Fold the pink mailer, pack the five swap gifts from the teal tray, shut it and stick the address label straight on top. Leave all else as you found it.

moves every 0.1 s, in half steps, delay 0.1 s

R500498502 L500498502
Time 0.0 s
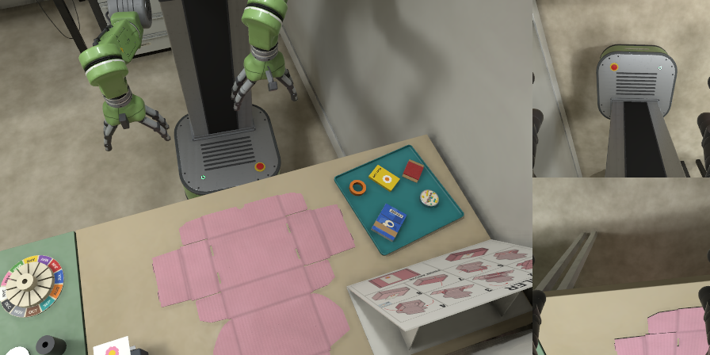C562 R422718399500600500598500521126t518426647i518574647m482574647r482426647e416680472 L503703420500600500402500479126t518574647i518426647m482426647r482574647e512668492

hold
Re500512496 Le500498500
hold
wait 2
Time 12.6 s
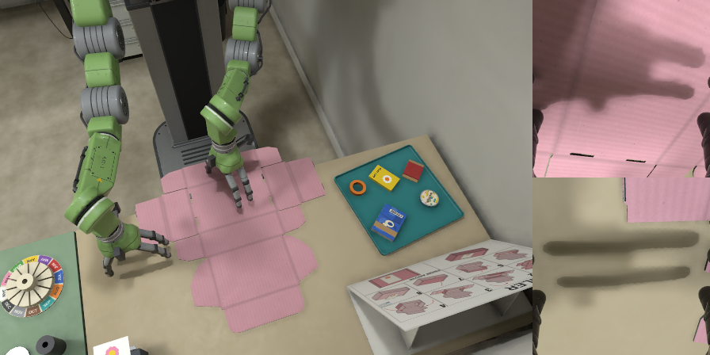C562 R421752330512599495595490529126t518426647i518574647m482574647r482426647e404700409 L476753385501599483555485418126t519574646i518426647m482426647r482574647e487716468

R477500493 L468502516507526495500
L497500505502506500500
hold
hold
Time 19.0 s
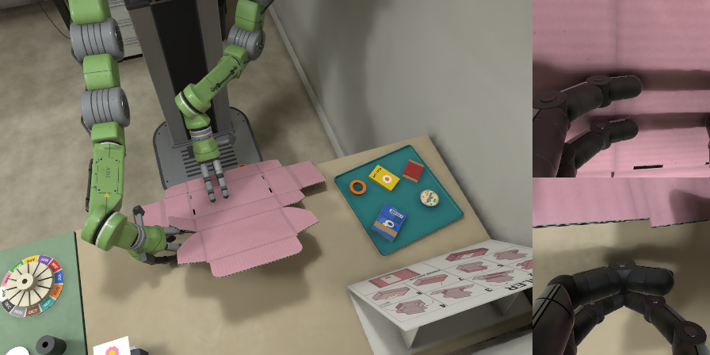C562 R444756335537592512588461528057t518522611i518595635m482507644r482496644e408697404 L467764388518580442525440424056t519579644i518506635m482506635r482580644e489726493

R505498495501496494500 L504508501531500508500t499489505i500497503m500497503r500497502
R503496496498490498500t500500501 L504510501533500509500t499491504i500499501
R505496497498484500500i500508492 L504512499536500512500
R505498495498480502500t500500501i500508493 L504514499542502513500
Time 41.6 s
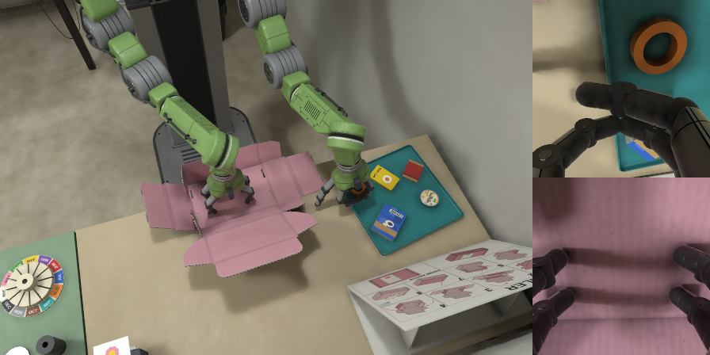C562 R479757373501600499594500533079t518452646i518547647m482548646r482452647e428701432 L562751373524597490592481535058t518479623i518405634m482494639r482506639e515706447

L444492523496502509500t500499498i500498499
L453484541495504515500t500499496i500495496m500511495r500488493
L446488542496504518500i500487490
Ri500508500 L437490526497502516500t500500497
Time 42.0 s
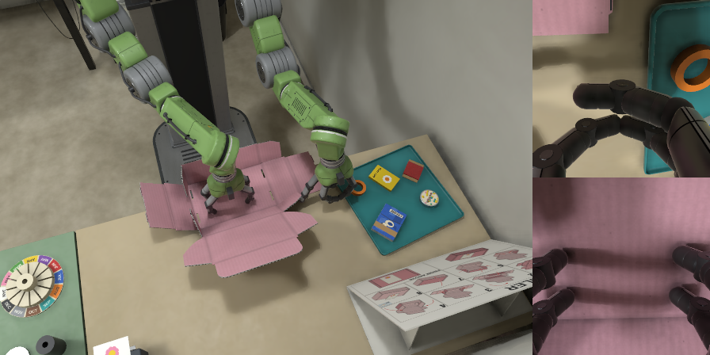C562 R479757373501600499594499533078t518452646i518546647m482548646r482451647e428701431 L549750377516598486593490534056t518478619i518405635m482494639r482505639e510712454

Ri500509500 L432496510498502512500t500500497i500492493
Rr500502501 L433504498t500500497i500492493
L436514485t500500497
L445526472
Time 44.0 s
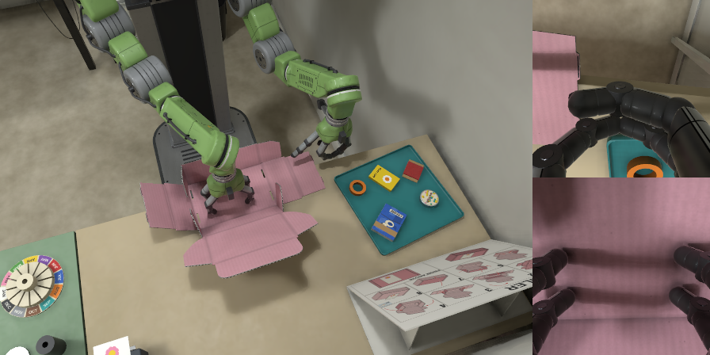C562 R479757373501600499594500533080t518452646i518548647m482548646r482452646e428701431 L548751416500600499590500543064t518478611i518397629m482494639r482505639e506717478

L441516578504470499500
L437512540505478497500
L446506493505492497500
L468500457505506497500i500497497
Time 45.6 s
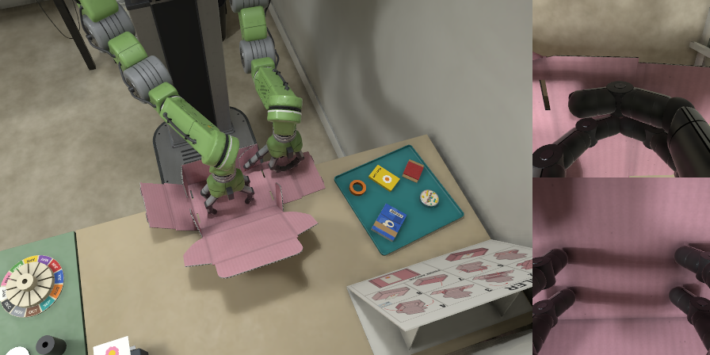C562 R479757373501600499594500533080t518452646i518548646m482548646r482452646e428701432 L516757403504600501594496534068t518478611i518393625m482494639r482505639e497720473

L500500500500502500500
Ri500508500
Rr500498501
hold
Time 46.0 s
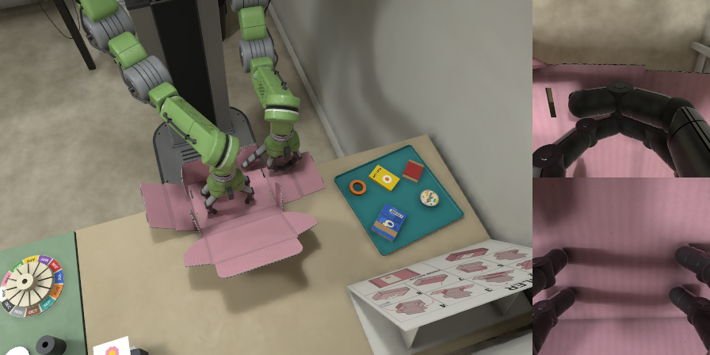C562 R479757373501600499594500533080t518452646i518548646m482548646r482452646e428701432 L516757403503600501594496533069t518478611i518393625m482494639r482505639e497720473

hold
L502500498
L522492492
L553476482
Ri500507501 L575472493
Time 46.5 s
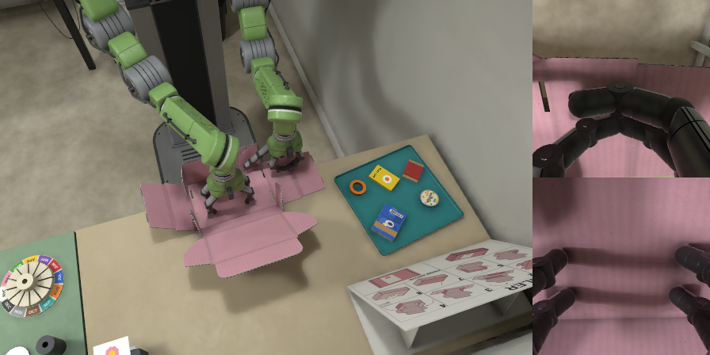C562 R479757373501600499594500533081t518452646i518549646m482548646r482452646e428701432 L519756402503600501594496533069t518478611i518392624m482494639r482505639e498719472

L586478518
L584490546502496500500i500502502
L577500569506488501500i500503503
Rr500498501 L575506583512478502500i500503503
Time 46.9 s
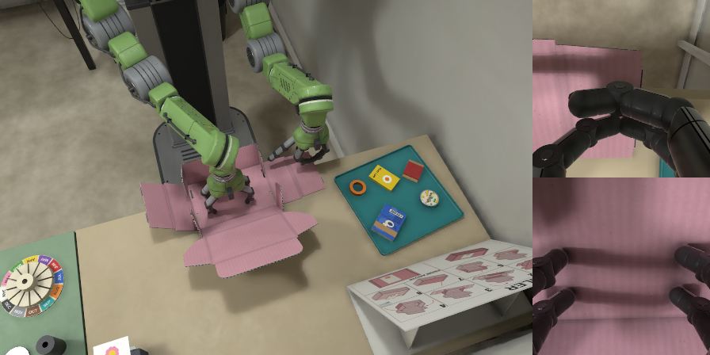C562 R479757373501600499594499533080t518452646i518548647m482548646r482452646e428701431 L539752410502600503593497537068t518478611i518394626m482494639r482505639e504716473

L576506585518466504500i500502502
L576508585522460504500
Ri500507500 L575510583523458505500i500501501
L564530566518468504500
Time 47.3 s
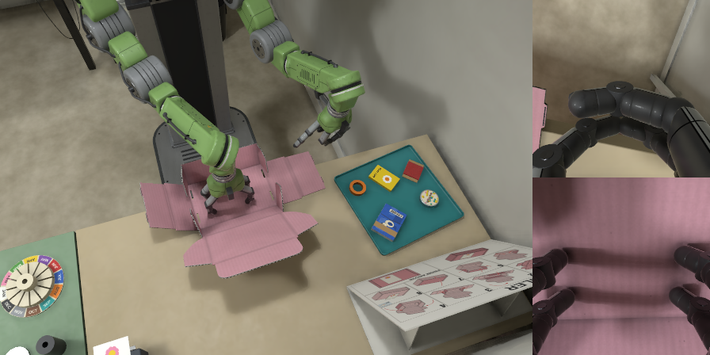C562 R479757373501600499594499533080t518452646i518548647m482548646r482452646e428701431 L553753427496599514582495557066t518478611i518396628m482494639r482505639e508711476

L545560538510484502500
L521570508
L499560484
L484526470
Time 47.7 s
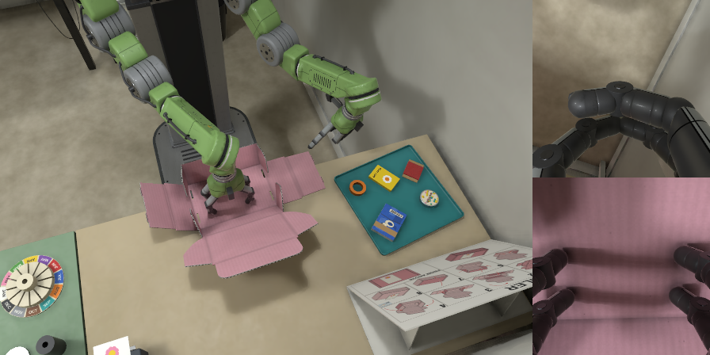C562 R479757373501600499594500533080t518452646i518548647m482548646r482452646e428701432 L560766433492598520576493565065t518478611i518396628m482494639r482505639e513715476

L476484466
L473448472
Ri500508500 L472428480
L465422480i500497497
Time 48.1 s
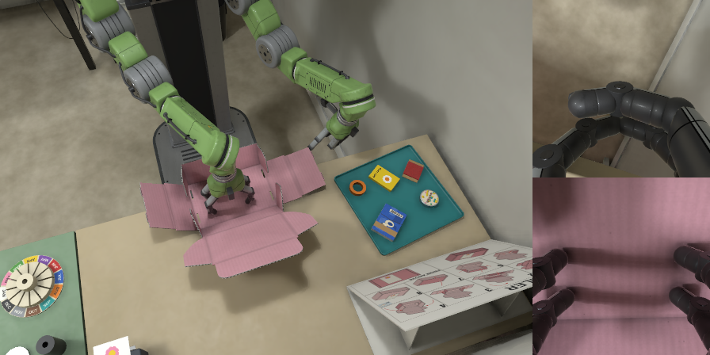C562 R479757373501600499594500533080t518452646i518548647m482548646r482451646e428701431 L556758428493598519576492565063t518478611i518398630m482494639r482505639e512710474

L456424476
Rr500499501 L449430471
L439438467i500498498
L434450466
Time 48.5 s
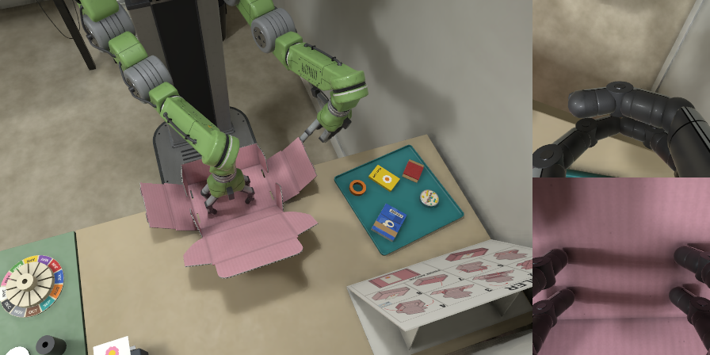C562 R479757373501600499594500533080t518452646i518548646m482548646r482452646e428701431 L547744423494598519576492565065t518478611i518397628m482494639r482505639e509698473

L430458465i500499499
L424470462i500499499
L420480461
L439490471
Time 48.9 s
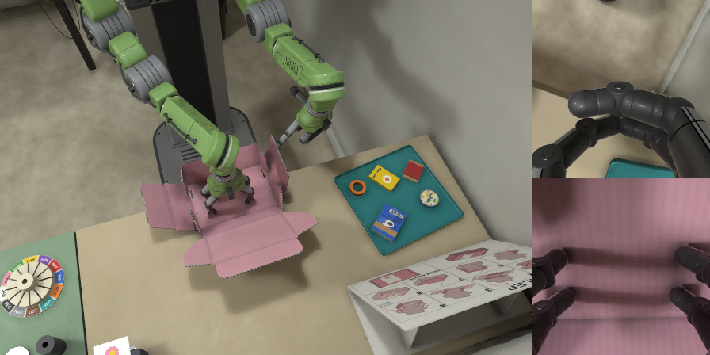C562 R479757373501600499594500533080t518452646i518548646m482548646r482452647e428701431 L529736414493598520576492565064t518478611i518398629m482494639r482505639e503687471

hold
L517504506
L556510524i500498498
L575520534
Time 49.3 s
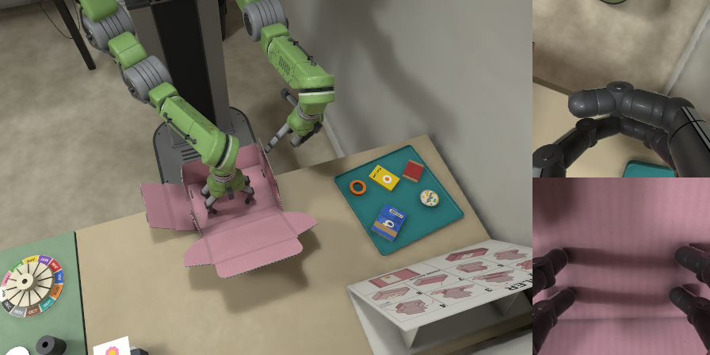C562 R479757373501600499594500533080t518452646i518548646m482548646r482452646e429701432 L529736414493598520576492565065t518478611i518397629m482494639r482505639e503687471

L576532536
L576540536i500499498
L574544536500500498500i500498498
R493514503 L576532538i500499499e523516509
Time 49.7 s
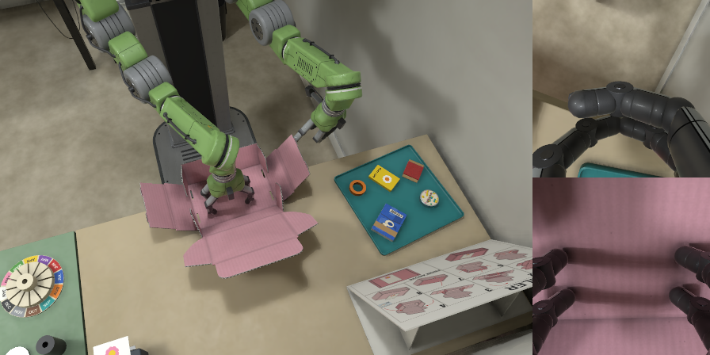C562 R479757373501600499594500533080t518452646i518548646m482548646r482452646e428701432 L545743422492598520576493565065t518478611i518397628m482494639r482505639e507691472

R493504503e498502502 L579512543i500499500e525498507
R495482503r500498501 L559498533i500501501
R495456503i500499500 L525496517
R494452501i500495500r500501500
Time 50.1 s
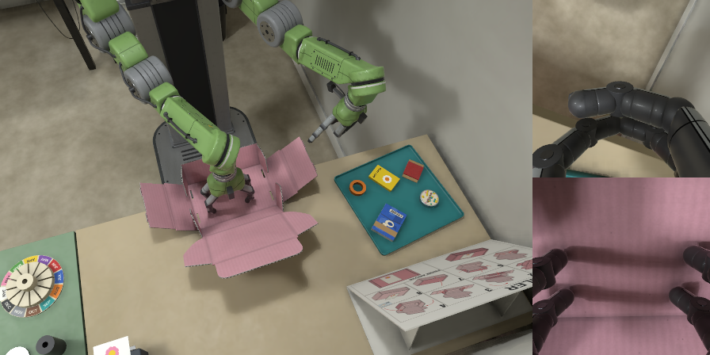C562 R479753373500600500594500533087t518452646i518555647m482548646r482450647e428700432 L560746429492598520575493565065t518478611i518396628m482494639r482505639e513692474

R494476501i500494500
Ri500495500r500501499
Rr500501499
hold
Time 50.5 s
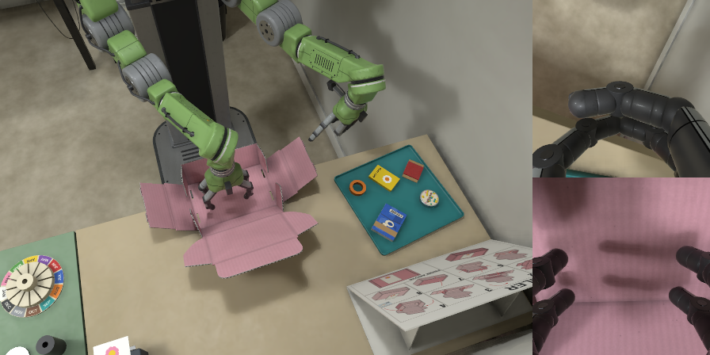C562 R478750373500600500594500533081t518452646i518549647m482548646r482452647e428699431 L559745429493598520575492565065t518478611i518397628m482494639r482505639e513692474

hold
hold
R493498503
L497498504
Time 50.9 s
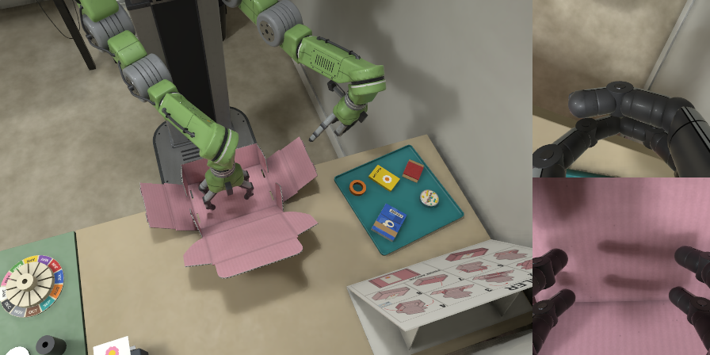C562 R478750373500600500594500533081t518452646i518549647m482548646r482452646e428699431 L559745429493598520575492565065t518478611i518397628m482494639r482505639e513692474

hold
L498498502
hold
R496496501t500502500i500497500m500496500r500504500 L493490492496502499500t500511516i500539521m500484507r500517508
R492478500t500508500i500491500m500491500r500509500 L478462467486512497500t500543535i500574521m500483507
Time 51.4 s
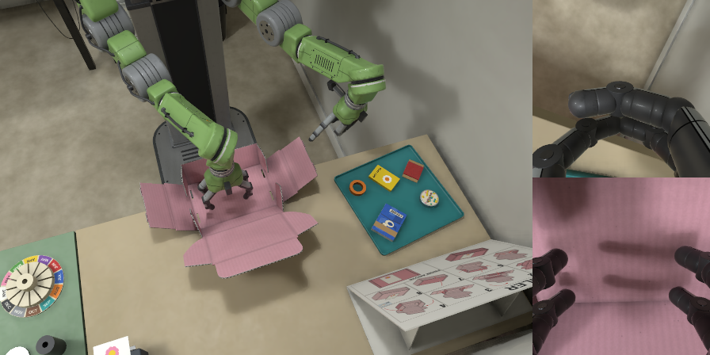C562 R478750373500600500594500533080t518452646i518548647m482548646r482452646e428699432 L559745429493598520576492565065t518478612i518397628m482494640r482505639e512692474

R488462500t500511500i500488500m500488500r500512500 L461432441478522496500i500573515
R484456499t500510500i500488500m500488500r500512500 L449422430477526495500t500528517i500550500
R480458496t500511500i500488500m500488500r500512500 L437430428478528496500t500512504i500521497m500498501
R477464493t500511500i500488500m500488500r500512500 L418454434484526497500e477502485
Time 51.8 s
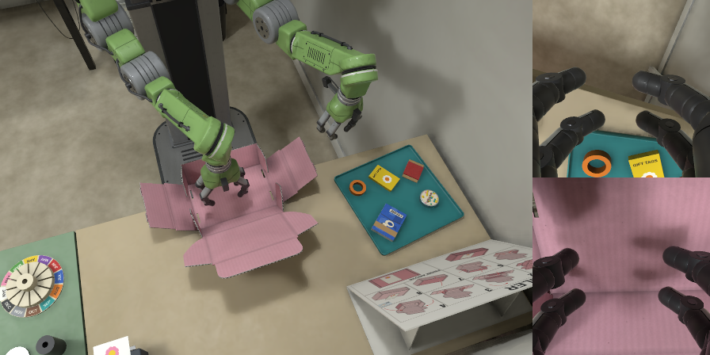C562 R476743373501600500594500533060t518462647i518538647m482537646r482463646e427696431 L553734418498600507583498555031t518517646i518470648m482478646r482521646e509689474

R471468490500500500500t500512500i500488500m500488500r500512500 L398478440492524498500
R468474487498500500500t500503499i500495499m500496499r500504499 L387492444496522501500
R464478484t500512497i500483495m500483495r500517495 L384500449498518502500
R462484484498500500500t500504500i500497500m500497500r500502500 L389512456500512502500
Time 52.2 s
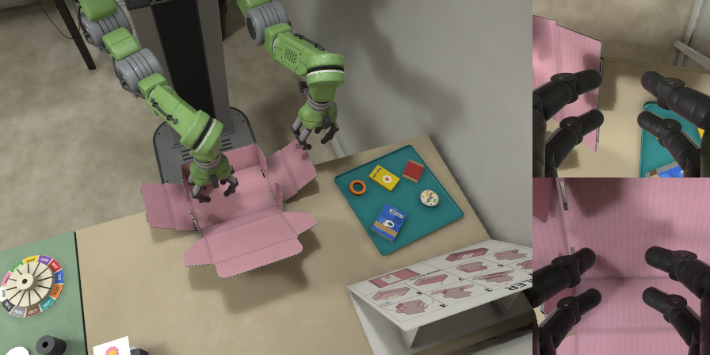C562 R471736370501600499594499533035t518474646i518525647m482525646r482476646e425694431 L533727403500600500592500539028t518522647i518477647m482478647r482522646e503690471

R461486482496500499500t500507499i500490498m500490498r500510498 L398520462500506502500e473514482
R459490481t500514496i500480493m500480493r500520493 L408532469e475516484
R459492479498500502500t500498501i500503501m500504501r500496501 L425542476
R459490479496500499500i500509503m500510503r500490503e484488499 L457552489
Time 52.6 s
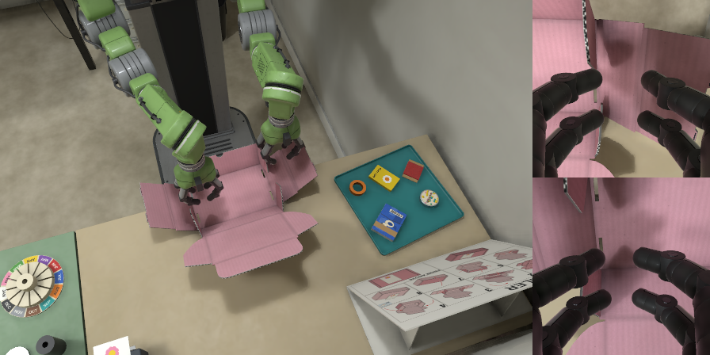C562 R462734366502600497594499533013t518484644i518513644m482512643r482488643e421693430 L511732395500600500594500533028t518522647i518478647m482478647r482522646e497692467

R465494482496500499500e484494499 L486556497e497524504
R479514492m500507502r500493502 L500558502
R494532499 L501554504
R500542502e500512500 L502532502e500534502
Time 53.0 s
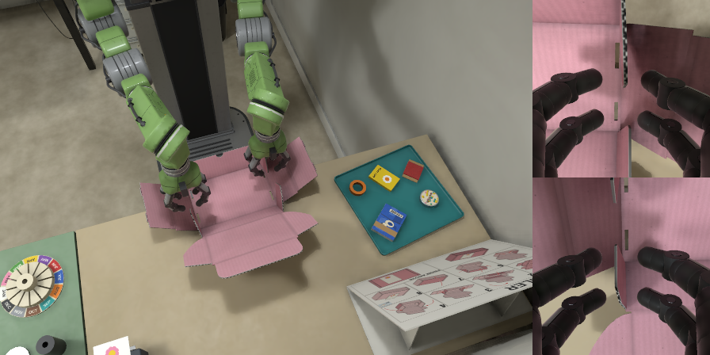C562 R456734362502600495594500533027t518478646i518521646m482521646r482479646e418693430 L505743393500600501594500533028t518522647i518478647m482478647r482522646e495698467

R500542502 L500510502
R498540502
R500534502 L500498502
R499522504
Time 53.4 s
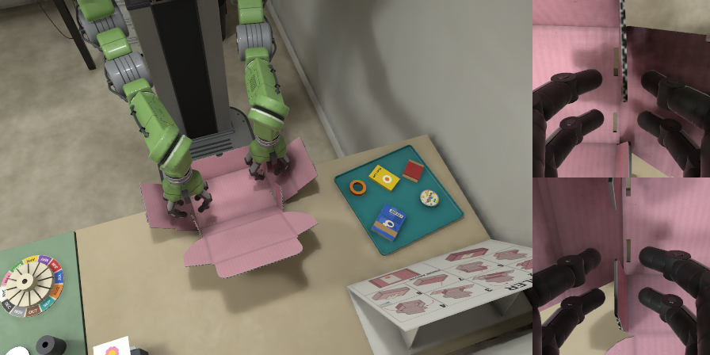C562 R456743362502600495594500533028t518478647i518522646m482522646r482478646e418696431 L505748393500600500594500533028t518522647i518478647m482478647r482522646e495702468

hold
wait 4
R500498502
L502498502
hold
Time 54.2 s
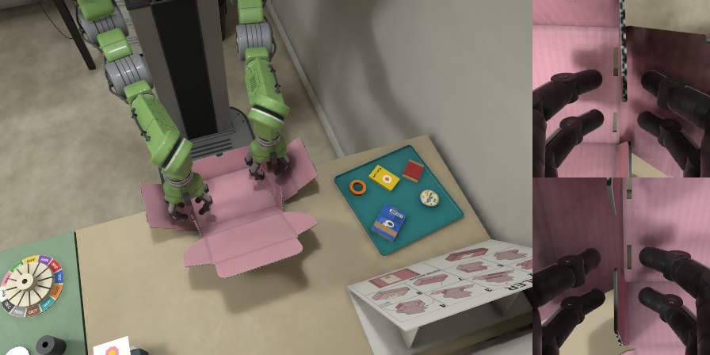C562 R456746362502600495594500533028t518478647i518522646m482522646r482478646e417698432 L505748393500600500594500533028t518522647i518478647m482478647r482522646e496702467

hold
Lt500497500i500501500
Lt500486499i500509500
Lt500486499
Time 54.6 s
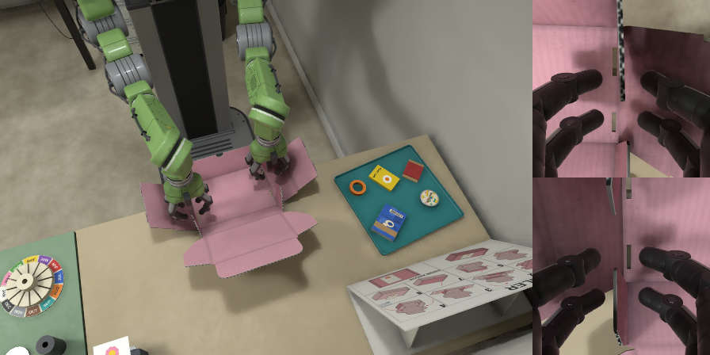C562 R456746362502600495594500533028t518478647i518522646m482522646r482478646e417698432 L505748393500600500594500533026t518521647i518478647m482478647r482522646e496702468

Lt500486498i500509499
Li500510498
Li500510497
Li500509498
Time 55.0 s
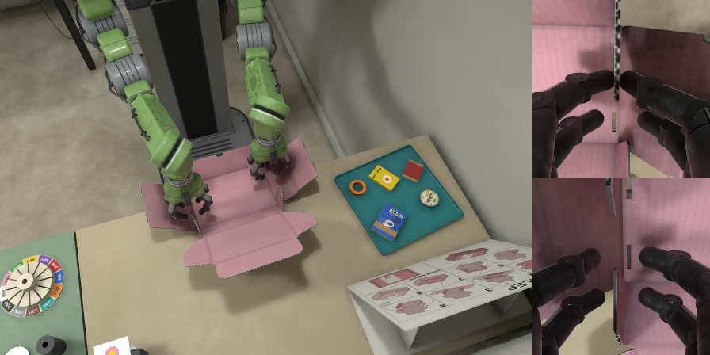C562 R456746362502600495594500533028t518478647i518522646m482522646r482478646e417698432 L505748393500600500594500533001t518505645i518489646m482478647r482522646e496702468

Lt500498499i500511497
Lt500496499i500511496
Lt500494498i500513494
Lt500492497i500513494
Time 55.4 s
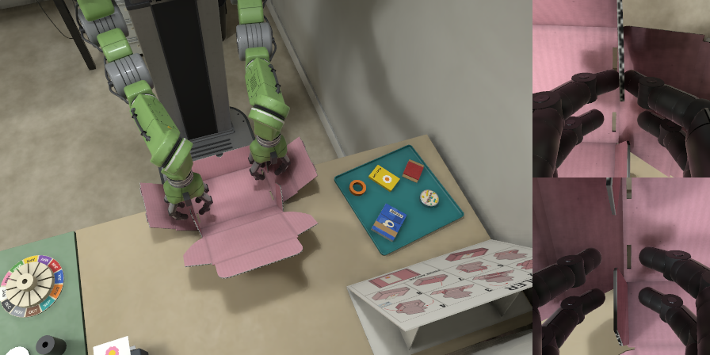C562 R456746362502600495594500533028t518478647i518522646m482522646r482478646e417698432 L505748393500600500594500533000t518506646i518492646m482478647r482522646e496702468

Lt500491496
Lt500490496
Rm500492500r500508500
hold
Rm500491499r500509499
Rm500490498r500510498
Rm500490498r500510498
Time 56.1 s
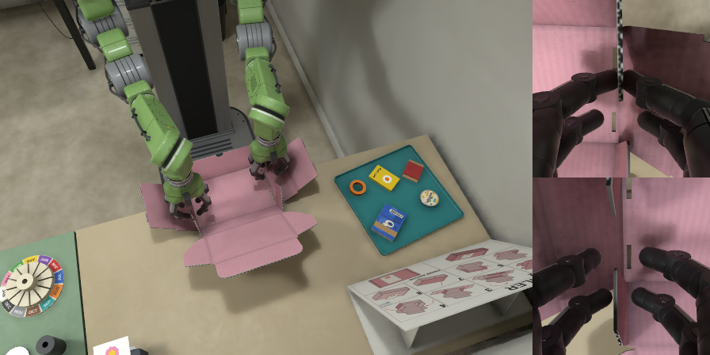C562 R456746362502600495594500533028t518478647i518522646m482514646r482486646e417698432 L505748393500600500594500533000t518506646i518492646m482478647r482522646e496702467

Rr500508498
Rm500495499r500505499
Rm500493498r500508498
Rm500490497r500510497
Rm500489496r500511496
Rm500488494r500512494
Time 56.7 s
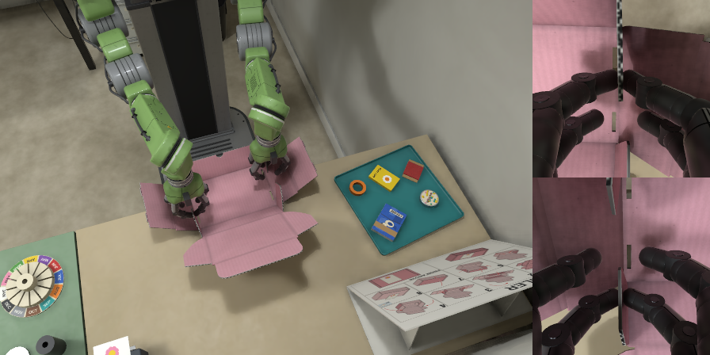C562 R456746362502600495594500533028t518478646i518522646m482507645r482493645e417698432 L505748393500600500594500533000t518506646i518492646m482478647r482522646e496702467

Rm500487493r500513493
hold
L498500502
R498504512 L498504498
R496510522 L502508492
R493514525 L502512490
R493514523 L502514492
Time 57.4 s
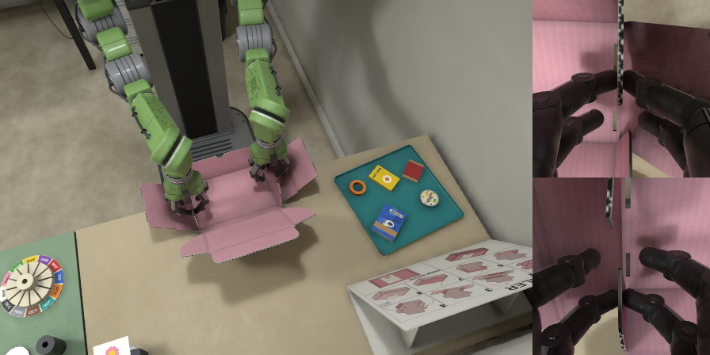C562 R455748365502600495594500533028t518478646i518522646m482507645r482493645e416700435 L506749391500600500594500533000t518506646i518492646m482478647r482522646e496703466

R496518520 L501516494
R496522518 L501516494
R496524518 L502514492
R497524516 L501514494
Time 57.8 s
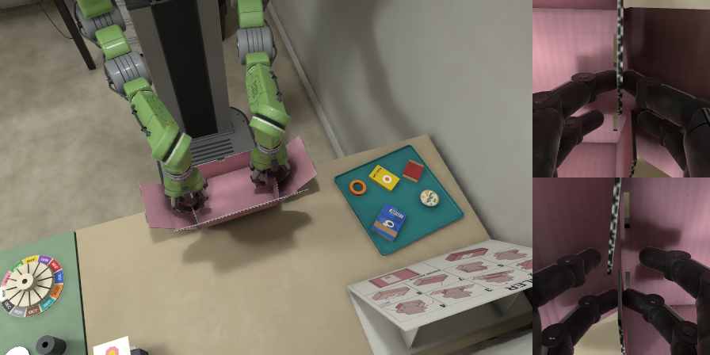C562 R454751369502600495594500533028t518478646i518522646m482506645r482493645e415702437 L506752390500600500594500533000t518506646i518492646m482478647r482522646e496703465

R498516508 L501510496
R497508504 L500504500
hold
hold
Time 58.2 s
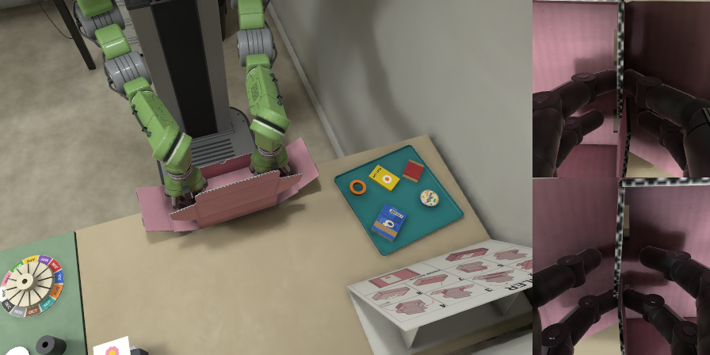C562 R454753370502600495594500533027t518478646i518522646m482506645r482493645e414704439 L506753389499600500594500533000t519506646i518492646m482478647r482522646e496704464

Rt500508500i500492500m500497499r500504498
Rt500512501m500495499r500507498
Rt500513500i500491500m500493498r500510497
R500502502t500513498i500490499m500490497
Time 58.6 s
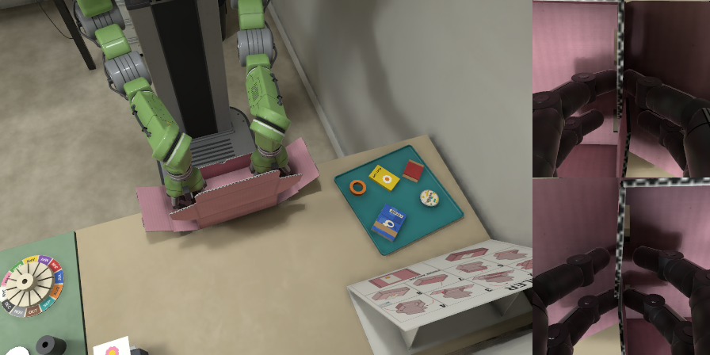C562 R453753370502600495594500533013t518487647i518516647m482507645r482492645e414704439 L506753389499600500594500533000t519506646i518492646m482478647r482522646e496704464

Rt500508497i500490497m500488495r500512495
Rt500504498i500492498m500487494r500513494
Rt500503498i500490496m500487493
hold
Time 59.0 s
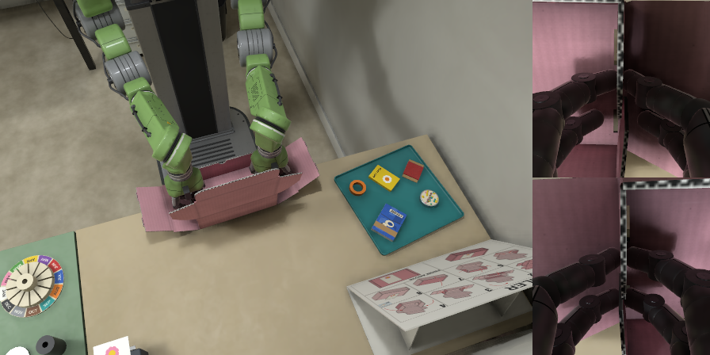C562 R453753370502600495594500533000t518494646i518509646m482507646r482493646e414704439 L506753389500600500594500533000t519506646i518492646m482478647r482522646e496704464

hold
Lt500499499i500504498
Li500502499
Lt500499500i500501500
Lt500500499i500499500m500499500r500501500
L500494502t500501500i500499500m500498500r500502500
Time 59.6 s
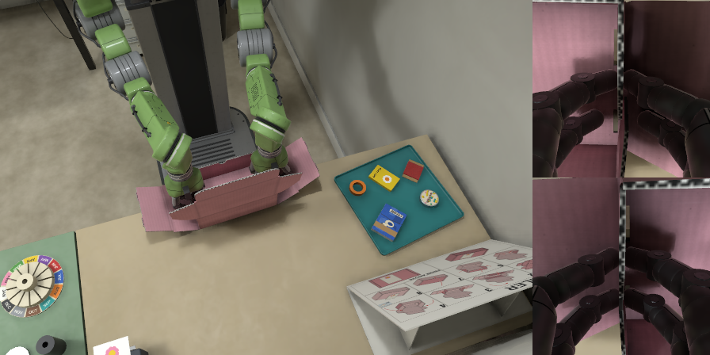C562 R453754370502600495594500533000t518493646i518508646m482507645r482493645e414704439 L506753389500600500594500533000t519507646i518491646m482478647r482522646e496704464

L502466502t500502500i500498500m500497500r500503500
Ri500494498m500496499r500504498 L504436501t500503500i500497500m500496500r500504500
Rt500506498i500491497m500493498r500506497 L506420501t500513500i500489500m500492500r500508500
Rt500509497i500488495m500491497r500508496 L513420507t500513500m500495500r500506500
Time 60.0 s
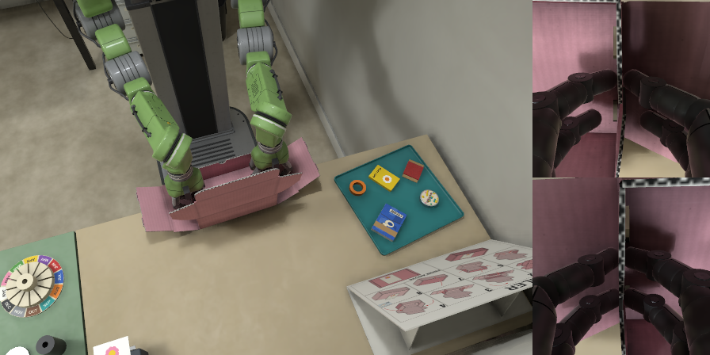C562 R454754370502600495594500533000t518493646i518508646m482507645r482493646e414704439 L507747389500600500594500533004t519509646i518489646m482475647r482525646e496701464

Rt500511495i500487493m500487494r500510494 L539426516498500508500m500498500r500502500
Rt500512494r500512494e500502498 L572436525497500516500i500496500m500502500r500498500e532448511
Rt500512493m500487493r500513493e500504498 L595452532494500519500m500504499r500496500e542454515
L605470536494500521500m500505499r500496500
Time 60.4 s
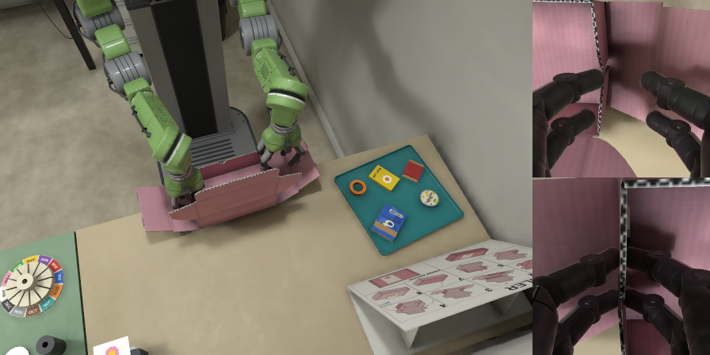C562 R453754370502600495594500533000t519495645i518508646m482507645r482493645e414704439 L517730392492600497594508533027t519522646i518479647m482472647r482528647e503689466

L604500538494500521500m500505500r500496500
L601526535494500521500m500504500r500496500
L586552530491500523500
L561566523491500525500r500498500
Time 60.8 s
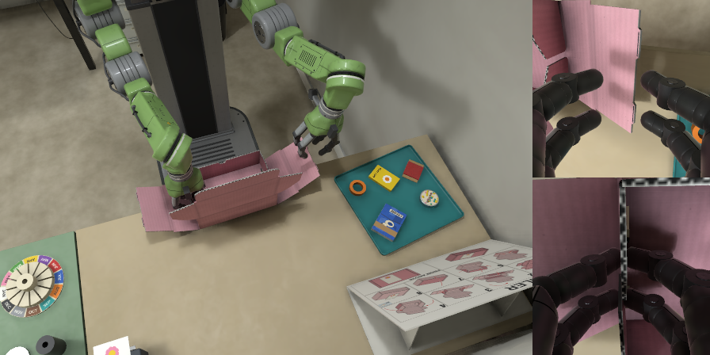C562 R454754370502600495594500533000t519495645i518509645m482507645r482493645e414704439 L537730399478597493592524532027t519522646i518478647m482476647r482524647e511689467

L514562509492500521500
L471542494492500517500
L448508485496500509500
L442480482499500504500
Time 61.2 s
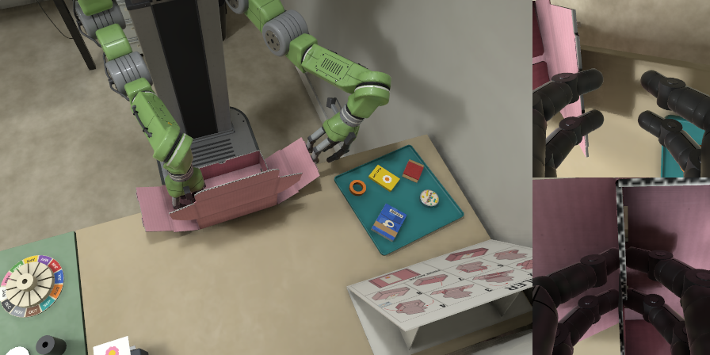C562 R454754370502600495594500533000t518495645i518509645m482507645r482493645e414704439 L541742401462591487586540530027t519522646i518479646m482479646r482522646e516696468

L442466482500500502500
L440466483i500495501m500496502
L438474483i500493502m500494502
L432482482i500492503m500492503
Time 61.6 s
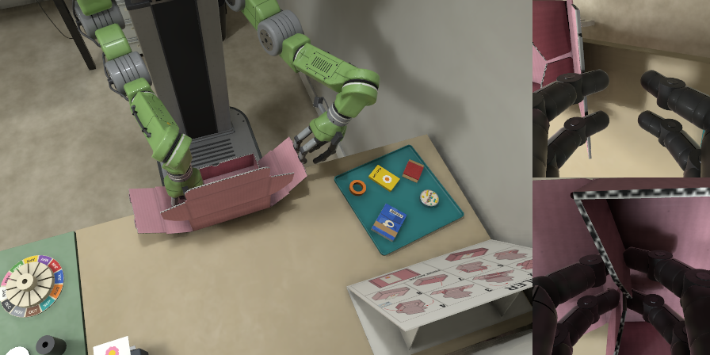C562 R453754370502600495594500533000t518495645i518509645m482506645r482492645e414704439 L529735397460590486585543530025t519522646i518481645m482481646r482522646e511695468

L435480478i500495502m500498501
L435484480
Re500502498 L437494481m500502499e478504496
L441506481i500499500
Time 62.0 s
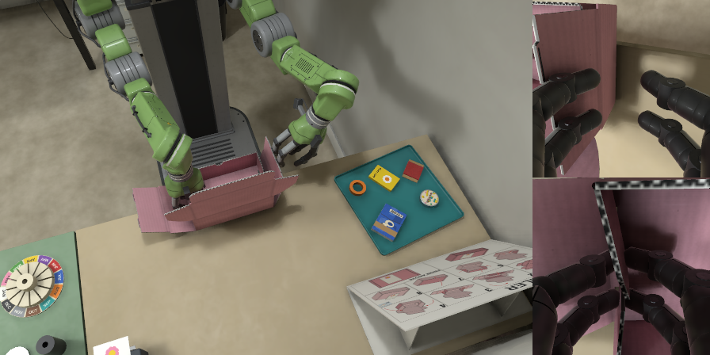C562 R453754370502600495594500533000t518495645i518509645m482506645r482492645e414704439 L517732392460591486586542530030t519522646i518476648m482477647r482522646e508696467

L448522485i500501500
L456536487
L471542492501500494500
L486542497503500484500i500498500
